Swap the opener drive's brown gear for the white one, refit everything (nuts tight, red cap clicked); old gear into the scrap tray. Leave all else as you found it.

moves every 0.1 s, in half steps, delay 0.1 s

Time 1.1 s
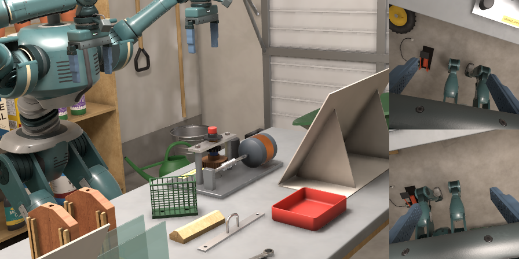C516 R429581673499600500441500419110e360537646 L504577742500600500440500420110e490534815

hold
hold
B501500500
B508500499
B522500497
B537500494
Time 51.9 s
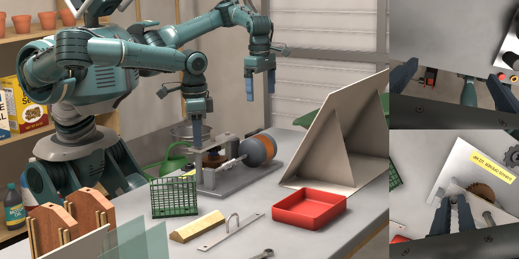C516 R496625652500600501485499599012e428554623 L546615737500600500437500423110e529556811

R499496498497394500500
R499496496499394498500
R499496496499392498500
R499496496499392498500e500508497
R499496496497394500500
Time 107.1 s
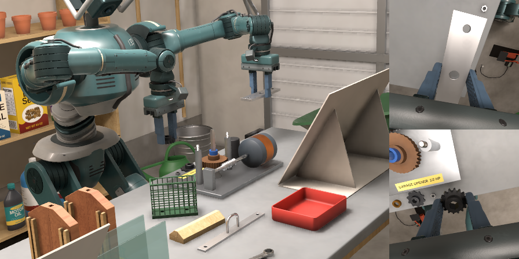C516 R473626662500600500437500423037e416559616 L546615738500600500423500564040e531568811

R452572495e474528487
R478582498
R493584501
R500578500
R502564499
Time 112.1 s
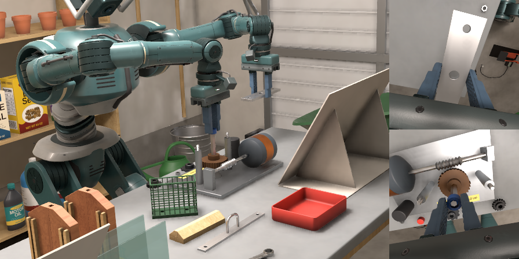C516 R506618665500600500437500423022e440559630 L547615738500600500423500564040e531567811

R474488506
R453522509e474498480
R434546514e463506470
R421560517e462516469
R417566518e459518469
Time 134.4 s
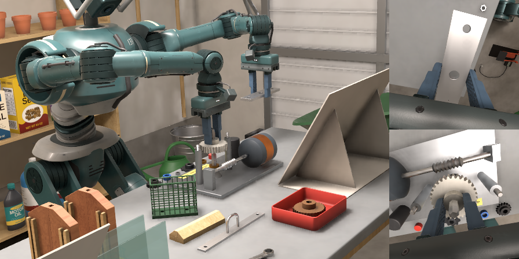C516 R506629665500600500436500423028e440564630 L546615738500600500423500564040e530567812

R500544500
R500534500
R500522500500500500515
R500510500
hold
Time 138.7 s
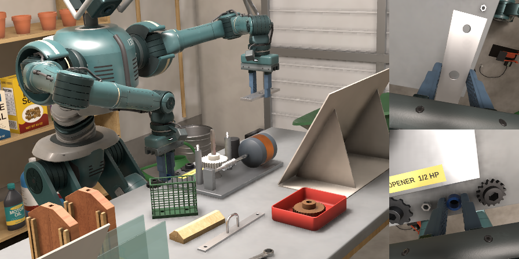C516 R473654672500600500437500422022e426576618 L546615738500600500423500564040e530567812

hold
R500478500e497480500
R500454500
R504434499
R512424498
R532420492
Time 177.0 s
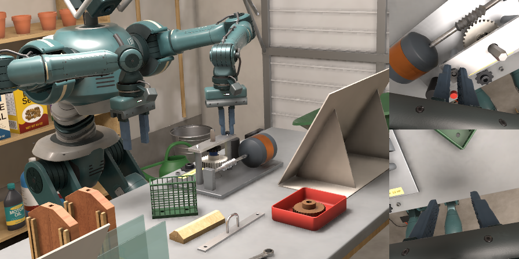C516 R458617633500600500437500422052e386563611 L516625677500600500400500504012e534563750

L501500502500614500500
L501500502500614500500e501506502
L501500502500616500500
L501500502500616500500
L501500502501614502500e500506497
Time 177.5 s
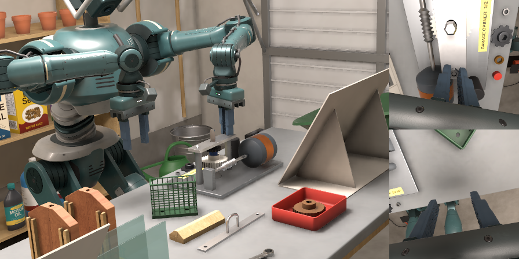C516 R457617633500600500437500422052e386563611 L516626678500600500454500589012e534566751

L501500502500614500500
L501500502500614500500
L501500502500616500500e500506497
L501500502500616500500
L500500500501614502500
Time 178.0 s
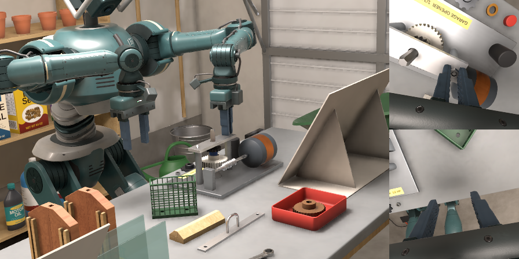C516 R458617633500600500437500422052e386563611 L516626678500600500553500585012e534568751

L500500500501606502510e499504496
L500500500500568500509
L500500500500516500500
L500500500500456500500
L500500500500410500500
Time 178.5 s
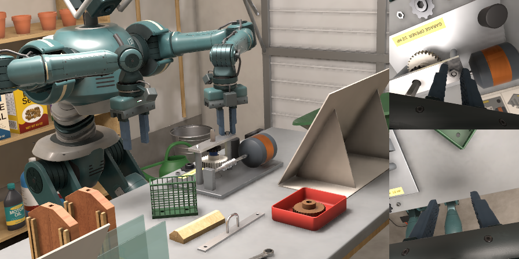C516 R458617633500600500437500422052e386563611 L516626678500600501595500531021e534569751

L500500500499390498500e499492498
L500500500499386498500
L500500500499386498500e498488497
L500500500500386500500
L500500500500386500500
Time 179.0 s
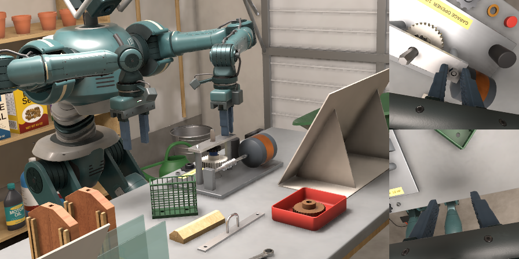C516 R458617633500600500437500422052e386563611 L516626678500600500532500595021e534567751

L500500500500386500500e498490497
L500500500500386500500
L500498500500386500500
L500500500500386500500e498488497
L500500500502386499500
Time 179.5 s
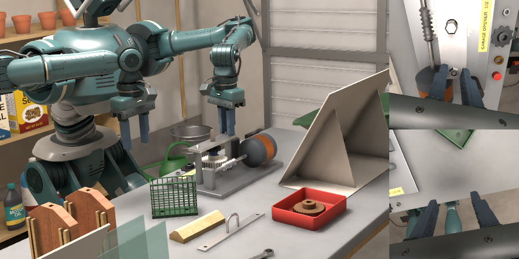C516 R458617633500600500437500422052e386563611 L516626678500600500435500576021e534565751

L500500500502386499500
L500500500499386498500e497488500
L500500500499386498500
L500500500500386500500
L499500498500386500500e496486498
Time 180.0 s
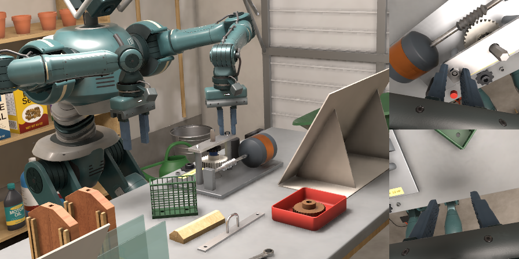C516 R458618633500600500437500422052e386563611 L516626678500600500402500482021e533562750

L500500500500386500500
L500498500499386498500
L500500500499392498479e497488500
L500500500500430500500
L500500500500470500500
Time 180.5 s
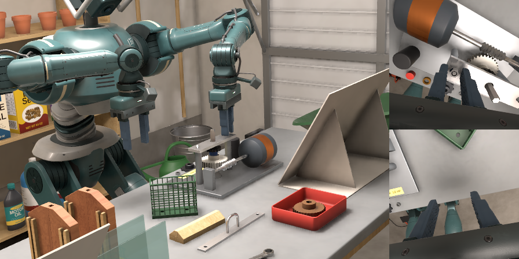C516 R458617633500600500437500422052e386563611 L516626678500600500464500407018e532559750

hold
hold
hold
hold
L500500500500546500500
L500500500501594502500e503510500
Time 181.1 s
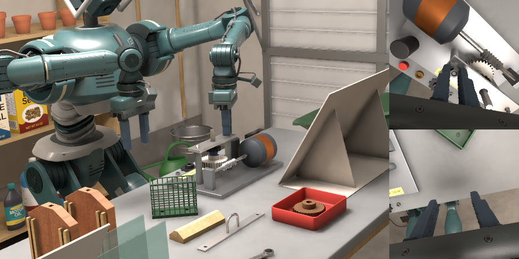C516 R458617633500600500437500422052e386563611 L516626678500600500476500403014e532559750

L500500500501614502500
L500500500500614500500
L500500500500614500500e502510503
L500500500501616502500
L500500500501616502500
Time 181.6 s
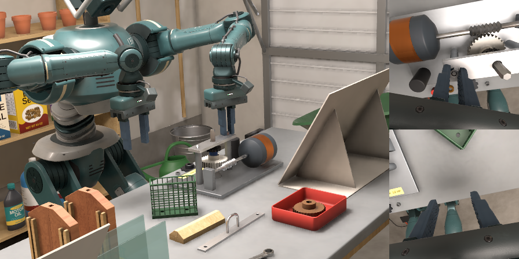C516 R458618633500600500437500422052e386563611 L516626678500600500407500463014e533562750

L500500500501614502500e503512500
L500500500500614500500
L500500500500616500500e502508503
L500500500500616503500
L500500500501614502500e501506502
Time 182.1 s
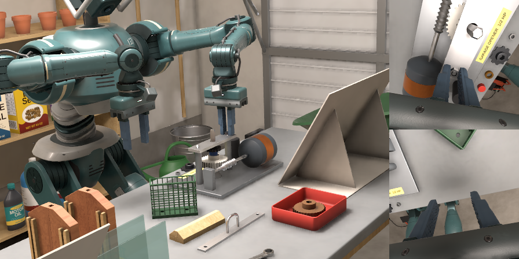C516 R458617633500600500437500422052e386563611 L516626678500600500421500562014e534565750

L500500500501614502500
L500500500500616500500
L500500500500616500500e501506502
L500500500500616500500
L500500500501614502500
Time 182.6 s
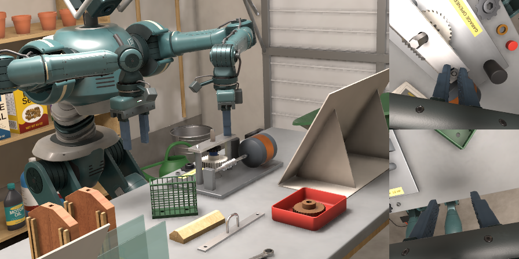C516 R458617633500600500437500422052e386563611 L516626678500600500514500599013e534567750

L500500500501614502500e501504502
L500500500500614500500
L500500500498608501510
L500500500500568503508
L501500502500516500500
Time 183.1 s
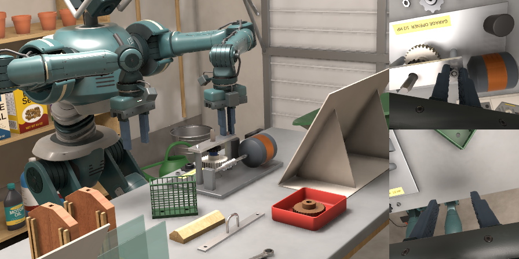C516 R458617633500600500437500422052e386563611 L516626678500600500592500539020e535569750

L500500500502454499500e498490501
L500500500500410500500
L500500500500390500500
L500500500499386498500e499490498
L500500500500386497500
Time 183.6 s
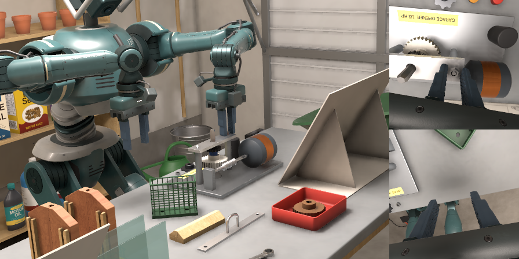C516 R458617633500600500437500422052e386563611 L516626678499600500568500574021e534569751

L500500500500386500500
L500500500500386500500e500494503
L500500500500386500500
L500500500499386498500e498488497
L500500500499386498500
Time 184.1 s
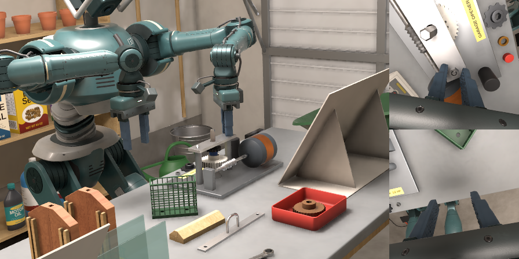C516 R458617633500600500437500422052e386563611 L516626678500600500471499596021e534567751

L500500500500386500500
L500500500500386500500e496488495
L500500500500386500500
L500498500500386500500
L500500500500386500500e496488495
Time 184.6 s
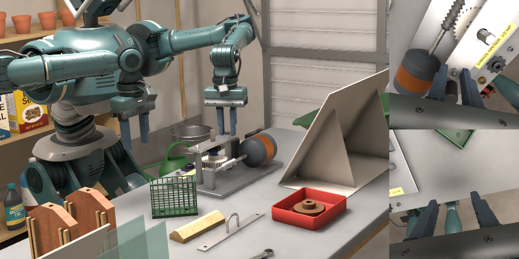C516 R458618633500600500437500422052e386563611 L516626678500600500403500523021e534564751

L500500500500386500500
L500500500500386500500
L500500500500386500500e496486498
L500500500502386499500
L500500500500394497479
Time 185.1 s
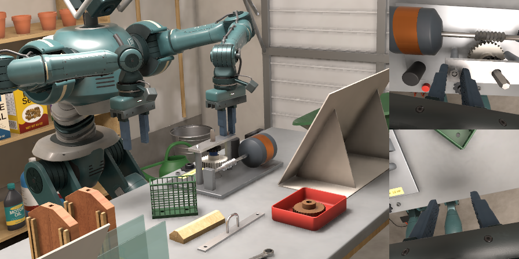C516 R458617633500600500437500422052e386563611 L516626678499600500430500428021e533561750

L500500500499430498500
L500500500498470501500
hold
hold
hold
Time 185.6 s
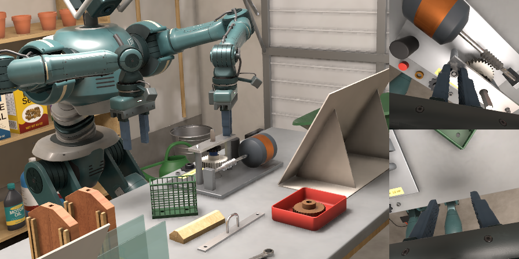C516 R458617633500600500437500422052e386563611 L516626678500600500476500403014e533560750

L500500500500500500500
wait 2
L500500500500546500500e500498500
L500500500500594500500
L500500500500614500500
L500500500500614500500e503512500
L500500500501614502500
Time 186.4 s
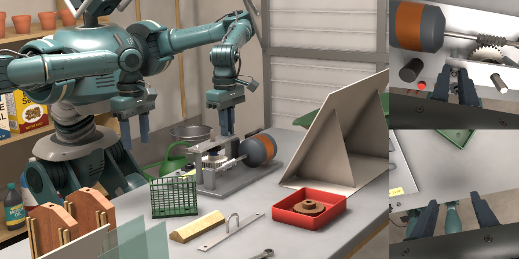C516 R458617633500600500437500422052e386563611 L516626678500600500423500436014e533561750

L500500500501616502500
L500500500500616500500e502510499
L500500500500614500500
L501500502501614502500
L501500502501616502500e502508503
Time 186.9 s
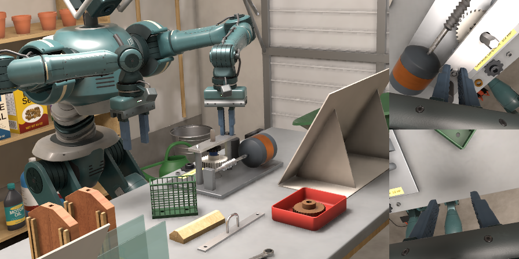C516 R458617633500600500437500422052e386563611 L516626678500600500406500534014e534564750

L501500502501616502500
L500500500500614500500
L500500500501614502500e501506502
L501500502501614502500
L501500502500616500500
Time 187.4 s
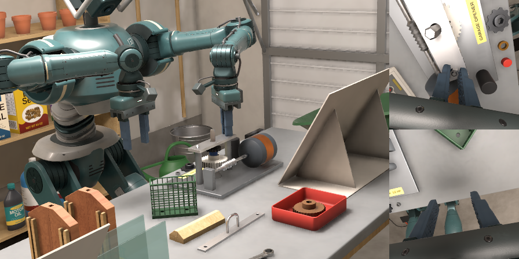C516 R458617633500600500437500422052e386563611 L516626678500600501483499599014e534567750

L501500502500616500500e501506502
L500500500501614502500
L500500500501614502500
L500500500501616502500e501506502
L500502500500608500510
